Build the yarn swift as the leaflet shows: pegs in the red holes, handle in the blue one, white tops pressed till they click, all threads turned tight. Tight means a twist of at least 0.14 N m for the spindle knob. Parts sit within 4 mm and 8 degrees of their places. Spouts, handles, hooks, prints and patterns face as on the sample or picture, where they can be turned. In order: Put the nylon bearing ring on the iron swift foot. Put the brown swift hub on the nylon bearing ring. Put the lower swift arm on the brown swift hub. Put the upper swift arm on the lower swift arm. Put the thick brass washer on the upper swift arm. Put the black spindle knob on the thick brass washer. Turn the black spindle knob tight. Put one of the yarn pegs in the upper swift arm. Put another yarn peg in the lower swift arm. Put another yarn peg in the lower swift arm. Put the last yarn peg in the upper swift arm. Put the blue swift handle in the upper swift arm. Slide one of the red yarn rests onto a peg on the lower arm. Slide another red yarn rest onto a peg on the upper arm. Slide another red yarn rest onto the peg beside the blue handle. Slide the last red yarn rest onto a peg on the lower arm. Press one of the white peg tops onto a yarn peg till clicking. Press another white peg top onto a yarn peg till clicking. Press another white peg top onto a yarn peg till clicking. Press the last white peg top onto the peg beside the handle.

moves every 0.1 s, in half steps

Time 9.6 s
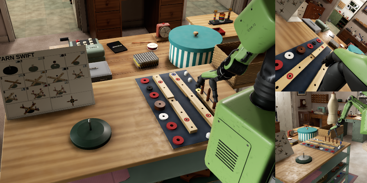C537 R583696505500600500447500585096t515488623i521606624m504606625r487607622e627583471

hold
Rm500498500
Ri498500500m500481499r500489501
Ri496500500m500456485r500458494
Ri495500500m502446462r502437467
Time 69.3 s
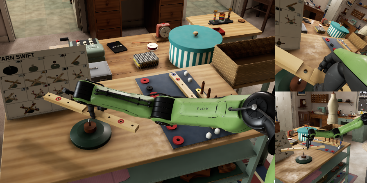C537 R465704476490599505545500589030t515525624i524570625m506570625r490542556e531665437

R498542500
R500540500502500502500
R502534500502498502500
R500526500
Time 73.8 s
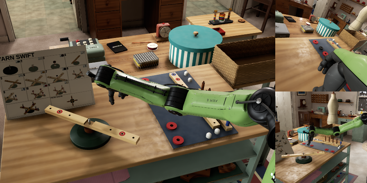C537 R488701502490599508561500579043t515518624i524575625m506576626r490540566e545664451

R502498500 B500500430
B500500426
B500500424
R500500500 B500500424
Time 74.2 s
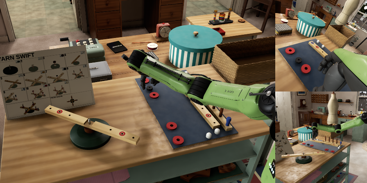C537 R525701529492599510578500563043t515518624i524575625m506576626r490540566e567664466

B501500426
B501500431
B500500437
B500500445
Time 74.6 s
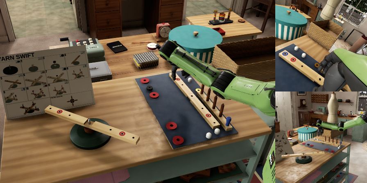C537 R562701546494599512589500546043t515518624i524575625m506576626r490540566e591664475

B500500454
R498500498 B500500465
R496500497 B500500476
B500500489
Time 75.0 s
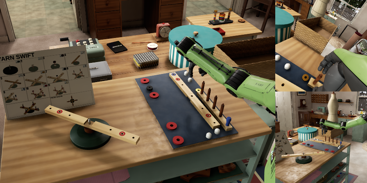C537 R580701551495599512593500537043t515518624i524575625m506576626r490540566e605664478

R496498497
hold
R498500498
R500500500500500500500
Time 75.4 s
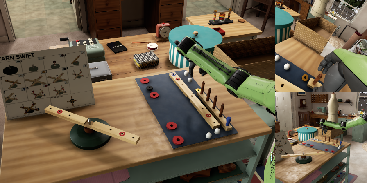C537 R580701550495599512593500537043t515518624i524575625m506576626r490540566e605664478

R500500500
hold
hold
R492512487496500499500
R482528471492500499500
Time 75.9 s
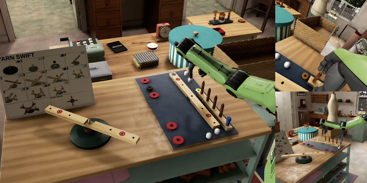C537 R578703548495599510593500537043t515518624i524575625m506576626r490540566e605665477

R476542460490502499500
R474550456490502499500
R481552461490502499500
R492546469488504496500
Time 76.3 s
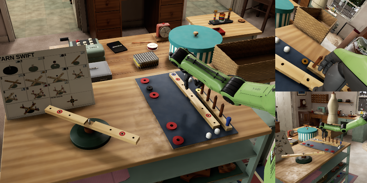C537 R574714539497600503593502536043t515518624i524575625m506576626r490540566e601670474

R509542477489506494500
R519542483489504492500
R522540491491500493500
R518536499493496495500
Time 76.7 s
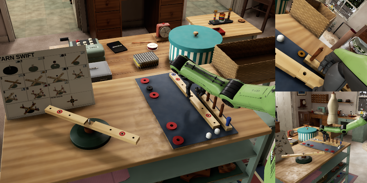C537 R578723536502600495594500534043t515518624i524575625m506576626r490540566e600672472

R512522502
hold
hold
hold
hold
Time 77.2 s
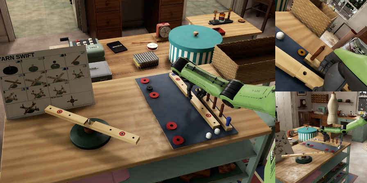C537 R579725536503600494594500535043t515518624i524575625m506576626r490540566e601672472

R500510500
R500520500502498500500
R500524498
R500522498502500500500
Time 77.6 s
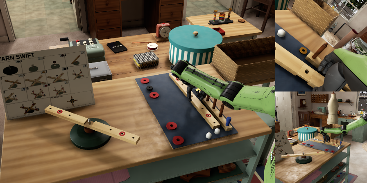C537 R579729536502600495593500536043t515518624i524575625m506576626r490540566e601674471

R500520498502500500500
R500516500502500500500
R500508500502500500500
R500502500502500500500
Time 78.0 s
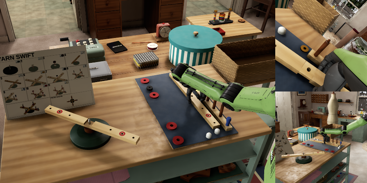C537 R579732536502600497593500536043t515518624i524575625m506576626r490540566e601675470

R496500497502500500500
R492502497504500503500
R494504497
R496506497502500500500
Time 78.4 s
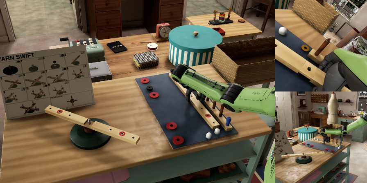C537 R578732536501600499593500536043t515518624i524576625m506576626r490540566e601676470

hold
hold
hold
Rt500509500i500492500m500491500
Rt500512500i500488500m500487500
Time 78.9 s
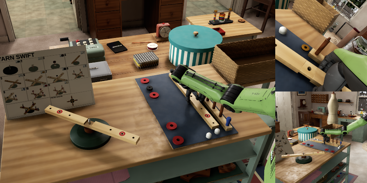C537 R578733536501600499593500536039t515520624i524574625m506574626r490540566e601676470

Rt500512500i500497500m500500499
Rt500506499i499498499m500497498
Rt502520494i499491497m499490496r500500497
Rt503530488i498482495m499481493
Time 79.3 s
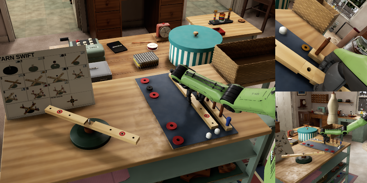C537 R578733536500600499593500536031t515525625i524571625m506571625r490540565e601676470

Rt504534486i498480495m499480493r500500497
Rt504535486m499480493r500500497
Rr500500497
Ri498481494r500500497
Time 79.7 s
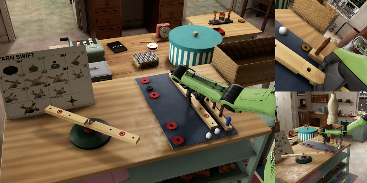C537 R578733536500600499593500536030t515525624i524570626m505570626r490540561e601676470

Rr500500497
R500494500
R500484500498500500500t504536485r500501498
R500470502496500497500
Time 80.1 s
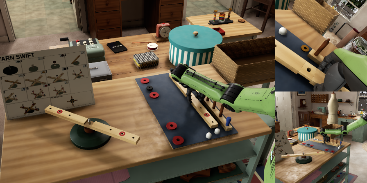C537 R578731536501600498593500536030t515525624i524570625m505569626r490541558e601676470

R500460500
R500454500498500498500r500501499
R500452500500500498500
R498464500
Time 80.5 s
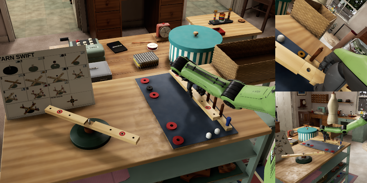C537 R578721536503600497593498536030t515525624i524570625m505569626r490542557e602673472

R498482498r500501499
hold
hold
hold
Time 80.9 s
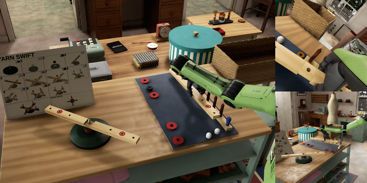C537 R578720536503600497593498536030t515525624i524570625m505569626r490543556e602673472

R490500486510506501500
R482500471519506505500
R482500469516492502500
R486496474506474499500
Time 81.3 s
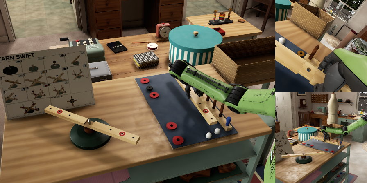C537 R575720531501600507592496539030t515525624i524570625m505569626r490543556e606677470

R484494473503464496500
R480494471500464498500
R473492464500464500500
R466490457500464500500
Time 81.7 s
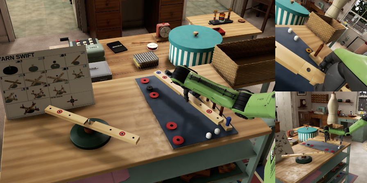C537 R570719524501600508578495563030t515525624i524570625m505569626r490543556e612682467

R462490454498464502500
R459490451497464504500
R453490447495464505500
R448488442493464505500
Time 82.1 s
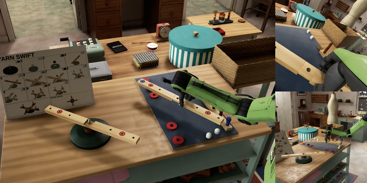C537 R561717513497600505558498582030t515525624i524570625m505569626r490543556e615686463

R446488442491466505500
R444488441491466505500
R447488448493464505500
R452490455495464503500t503536485m501482493
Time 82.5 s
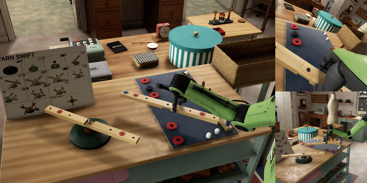C537 R549715501493600497534505594030t515525624i524570625m505569626r490543556e611690459

R455490459496464501500
R457490461496464501500
R454492459496464501500
R452490457496464501500
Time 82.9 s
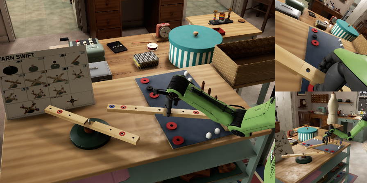C537 R540713492495600492507508599030t514525624i525569625m508570626r490543556e607693454

R448490454494466501500
R444490451494466501500
R439490449492464501500
R437488444490464499500
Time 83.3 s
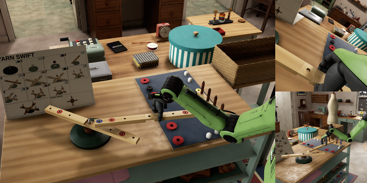C537 R528711481498599486480513597030t514525624i525569625m508570626r490543556e598695448

R433488444488466498500
R432488441488468496500
R432488441486468496500
R430488441487466494500
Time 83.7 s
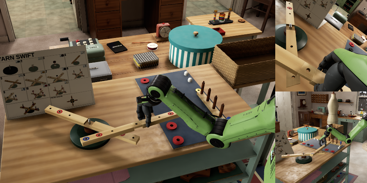C537 R514708469506597477458524587030t514525624i525569625m508570626r490543556e584694441

R432488441487466494500
R433488444489468494500
R439490449493466495500t505536485i497481494
R444490453494464497500
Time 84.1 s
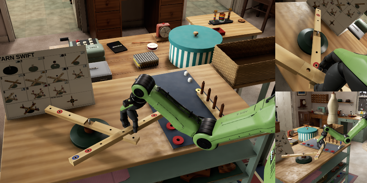C537 R500706458518595473438532571030t515525624i524569625m508570626r490543556e570688434

R450492458498464500500
R451492462502464502500
R455492463503466505500
R457490461505466509500
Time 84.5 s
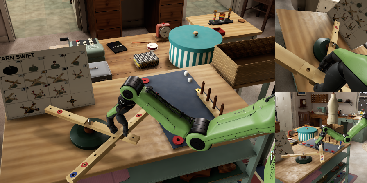C537 R490705450523595479420531552030t515525624i524570625m508570625r490543556e562683428

R458490457506466511500
R456490455506468513500
R453490449506470517500
R450488444507470519500
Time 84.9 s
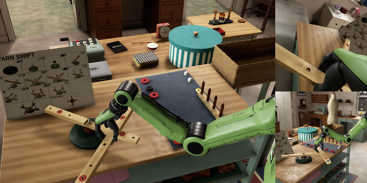C537 R480703441516598489407519532030t515525624i524570625m508570626r490543556e559682422

R447488438507472521500
R445488435505474523500
R449488438505478523500
R456488445503484521500
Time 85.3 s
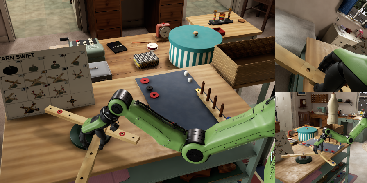C537 R468701428502600495401502514030t515525624i524570625m508570625r490543556e556681413

R475494466500492512500
hold
hold
hold
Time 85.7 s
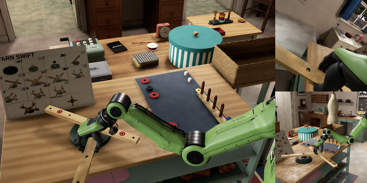C537 R466701426498600495401499512030t515525624i524569625m508570625r490543556e556681411

B501500499
R501498496 B508500491
B522500475
R498500502t505536485m498482493 B537499458
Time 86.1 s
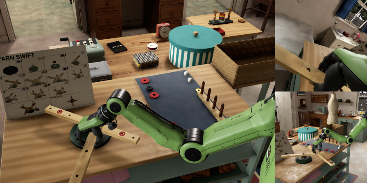C537 R464700434498600496401498517030t515525624i524569625m508570625r490543556e553681414

R493506507 B549498445
B555497438
B556497438
B551497443
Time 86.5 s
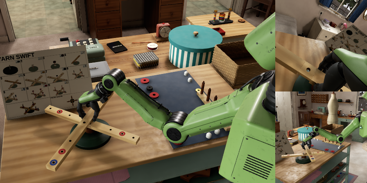C537 R459701473498600496406499535030t516525624i524570625m507569625r490543556e544681435

R505494497 B542498453
B529499468
R503494494 B514499486
R501494490
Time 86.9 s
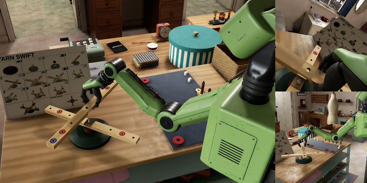C537 R459701490497600495410500543030t516525624i524570625m507569625r490543556e540681448

hold
hold
hold
hold
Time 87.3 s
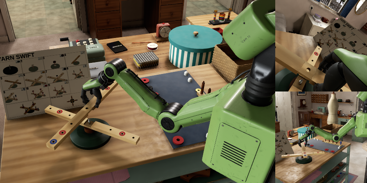C537 R459701489497600496409499542030t516525624i524570625m507569625r490543556e540681447

hold
hold
R502514500
R502534502
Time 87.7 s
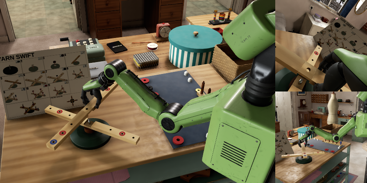C537 R459703489497600496409499542030t516525624i524570625m507569625r490543556e540682447

R504542503500502500500
R504540503
R502536500
R502534498
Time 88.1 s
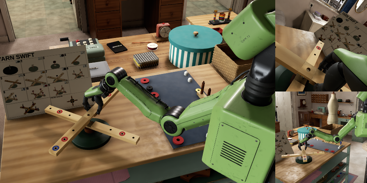C537 R460712490497600496410499543030t516525624i524570625m507569625r490543556e543685446

R500528500
R500522500
R498518498502498500500
R498518498502496498500
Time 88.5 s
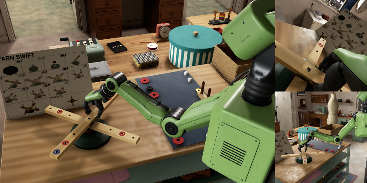C537 R460717490497600498409499542030t516525624i524570625m507569625r490543556e544686446

R498514498502496498500
R500512498
R500508500
R500506502
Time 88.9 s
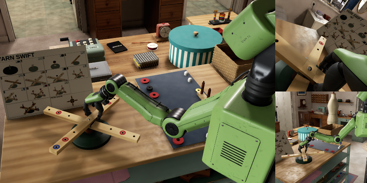C537 R459719490498600498409499541030t516525624i524570625m507569626r490543556e544686446

hold
R500504502
hold
R498502500
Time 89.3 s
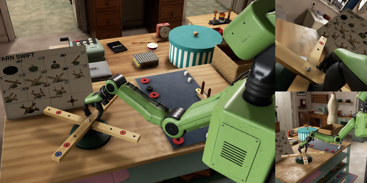C537 R459719490498600498409499541030t516525624i524569625m507569625r490543556e544686446

R500504500
hold
R502504500
hold
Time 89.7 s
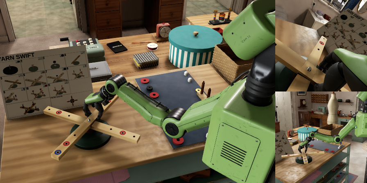C537 R460719490498600498409499541030t516525624i524570625m507569626r490543556e544686445

R502504500
hold
R502504502
R500506502
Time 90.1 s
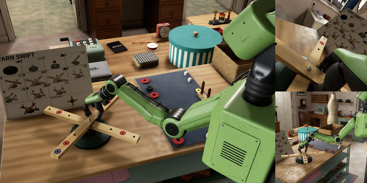C537 R460719490498600498409499541030t516525624i524569625m507569626r490543556e544686445

hold
hold
R500500502500498500500
R500496502502496498500
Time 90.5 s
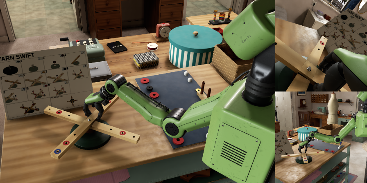C537 R460719490498600499409499540030t516525624i524570625m507569626r490543556e544686446

R500492502502496498500t503536485m499483494
R500492502502496498500
R500496502
R500502502
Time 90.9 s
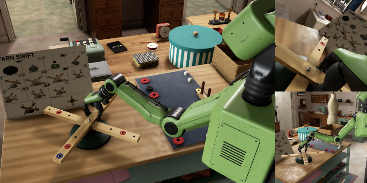C537 R459719490500600500408500538030t516525624i524570625m507569626r490543556e544686446

hold
R501500504
R499500504
hold
